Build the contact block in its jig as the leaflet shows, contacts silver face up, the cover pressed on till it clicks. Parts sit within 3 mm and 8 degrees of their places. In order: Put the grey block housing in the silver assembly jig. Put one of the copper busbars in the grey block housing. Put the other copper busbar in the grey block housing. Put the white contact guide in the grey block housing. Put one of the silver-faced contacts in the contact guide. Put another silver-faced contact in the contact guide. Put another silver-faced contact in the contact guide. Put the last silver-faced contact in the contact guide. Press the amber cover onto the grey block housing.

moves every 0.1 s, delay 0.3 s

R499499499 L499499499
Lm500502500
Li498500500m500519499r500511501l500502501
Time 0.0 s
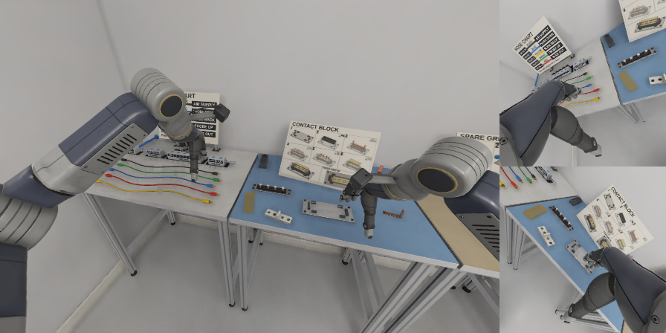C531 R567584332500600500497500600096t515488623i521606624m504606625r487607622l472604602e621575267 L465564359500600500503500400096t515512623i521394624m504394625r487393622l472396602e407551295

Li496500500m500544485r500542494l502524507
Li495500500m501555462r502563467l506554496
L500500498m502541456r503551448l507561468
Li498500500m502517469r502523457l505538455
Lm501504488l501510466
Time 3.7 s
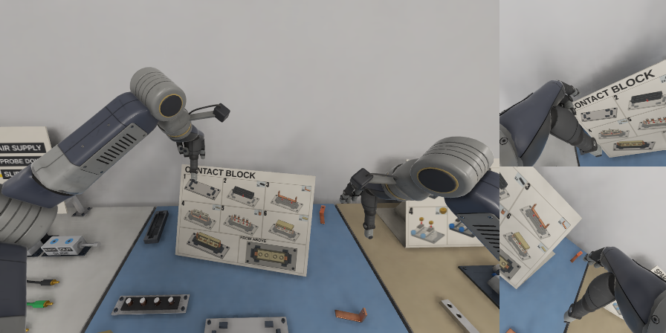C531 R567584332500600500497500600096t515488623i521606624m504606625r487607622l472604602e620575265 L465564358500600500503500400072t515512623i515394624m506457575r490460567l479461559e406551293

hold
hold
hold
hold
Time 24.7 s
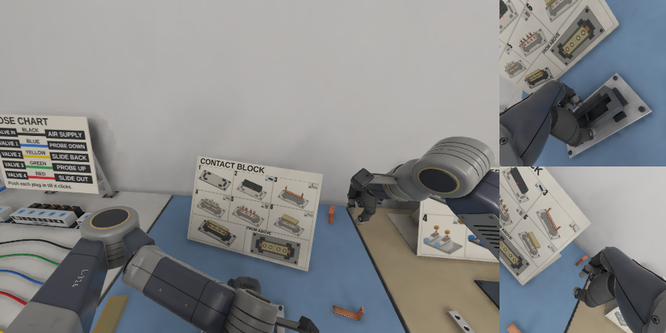C531 R568583332500600500497500600009t515529624i515564626m506544574r490540566l478539559e621575267 L498632297482598491490490401027t515484624i515430625m506455562r490458556l478458551e433573307

L499502497506500499500e508493502
L499503497
L499503498501500500500e504493501
Le502492501
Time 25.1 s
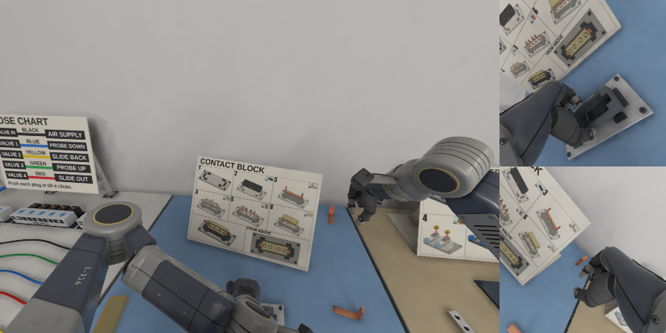C531 R568583332500600500497500600009t515529624i515564626m506544574r490540566l478539559e621575267 L498633297483599499490497401027t515484624i515430625m506455562r490457556l478458551e435571307

L500502499
hold
hold
R499504495500497500500 Lt502473494i504526492
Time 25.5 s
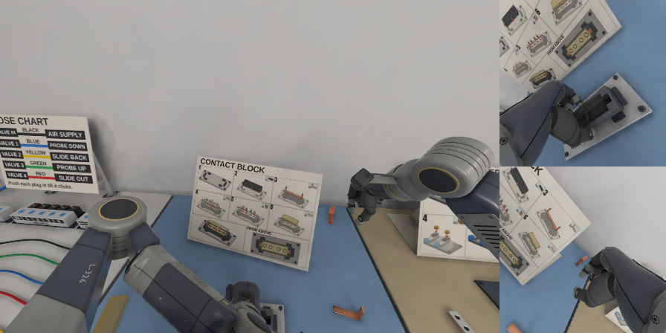C531 R568584332500600500497500600009t515529624i515564626m506544574r490540566l478539559e621575267 L498634297483599501490500400027t515484624i515429625m506455562r490457556l478458551e438568308

R499510489500493500500 L499501499t501488498i502512497
R501522478500482500500 Lt500501500i500499500
R501533469500471500500 Lt500502500i500498500
R501538465500463500500 Lt500502500i500497500
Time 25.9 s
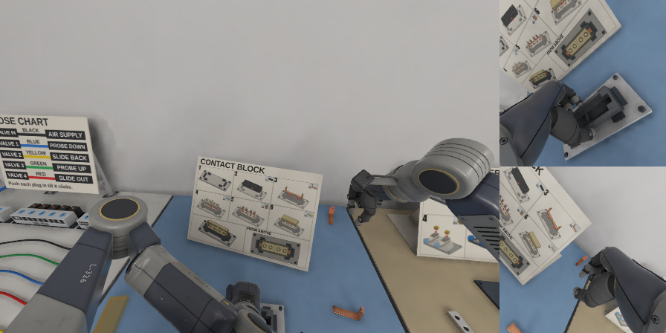C531 R568585331500600500495500600009t515529624i515564626m506544574r490540566l478539559e621577266 L498634297483599501490500400027t514484624i515430625m506455562r490457556l478458551e438568308

R501538464500459500500e489544458 L499499499t500503500i500497500
R501537465500458500500e486537463 L499495499t500505500i500492500m500501504r500501502l500501501
R500538466500459500500e484531471 L499491499t500502500i500493500m500501506r500500504l501502505
R500540467500461500500e483527475 L499489499t500499500m500500506r500501504l500501504e501490501
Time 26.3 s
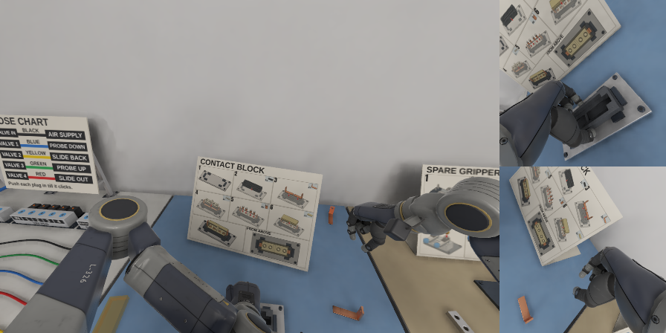C531 R568598319500600499457501590009t515529624i515564626m506544574r490540566l478539559e620594251 L498635297483599501490500400031t514487624i515427625m506455562r490457556l478458551e438568308

R501539469500466500500e483522479 L496487500500501500500m500500506r501503505l501502504e496484500
R501529479500478500500e488514486 L481483506500506500500m500500505r500503504l501501505e467477494
R500517490500489500500 L464479513500512499500m500501505r500501504l501501504e433472482
R498506496 L455481515499515498500r500499503e415473466
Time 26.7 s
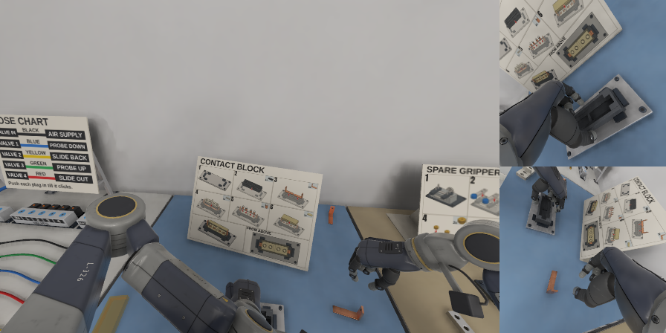C531 R569615305500600500413500549009t515529624i515564626m506544574r490540566l478539559e613608236 L498631297483599501490500400037t514490624i515419625m506456568r490458560l478460554e438566308

L455484514499516497500r500500502l500500501e413478450
L458487514499517496500e418482434
R501500499 L460488514498517496500r500500501e427487423
L460488514498517495500e441501417
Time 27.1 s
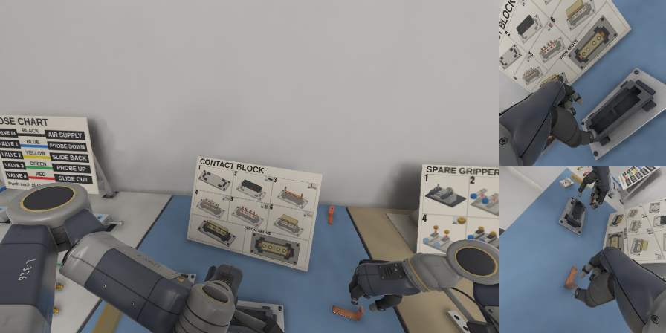C531 R569624299499600500404499529009t515529624i515564626m506544574r490540566l478539559e609613232 L485624302485599503475499403036t514488624i515419625m506456574r490460565l479461559e414555300

L460489515498516495500e457502422
L459490515498515495500e474505434
L460491515498514495500e484506447
L467494513498512496500e491510466
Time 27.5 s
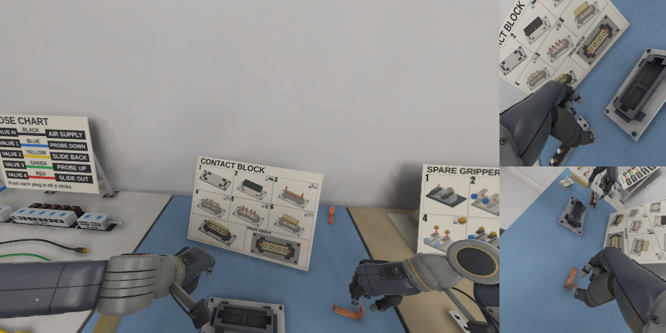C531 R569624299499600500404499529009t515529624i515564626m506544574r490540566l478539559e610613232 L468618308492600503451499413036t514488624i515419625m506457574r490460566l479461559e383550269

L476499509499508497500
L486502504499505499500
L495501501
hold
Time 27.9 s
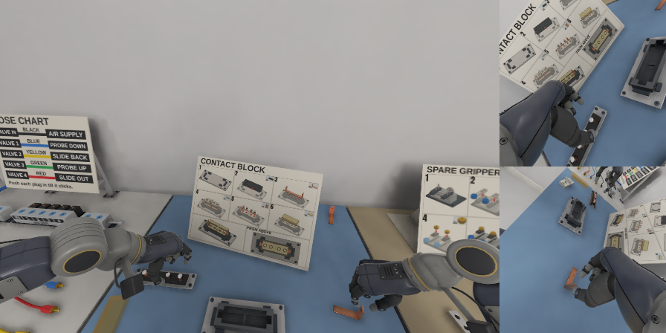C531 R569624299499600500404500530009t515529624i515564626m506544574r490540566l478539559e610613232 L452614315499600501435500424036t514488624i515419625m506457574r490460566l479461559e375553246

hold
L500500498
Re505493498
Re512483494
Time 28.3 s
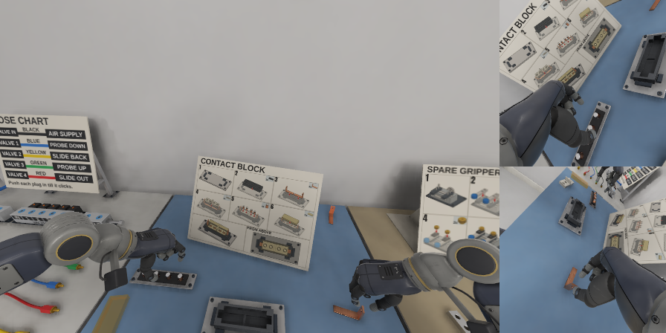C531 R569624299500600500404500530009t515529624i515564626m506544574r490540566l478539559e610613232 L448615316500600500431500427036t514488624i515419625m506457574r490460566l479461559e374556243

Re516477491
Re517474491
Re515475493
hold
